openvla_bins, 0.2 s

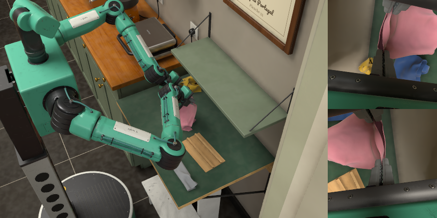R 139 -37 1836, 57 17 80, 62 -72 -29, 3. L 99 -95 1889, 70 35 62, -62 73 29, 2. Base. Camera 1504, -5 -69 -72

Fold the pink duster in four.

144 132 144 131 133 124 0 145 132 144 130 132 124 0 128 128 128
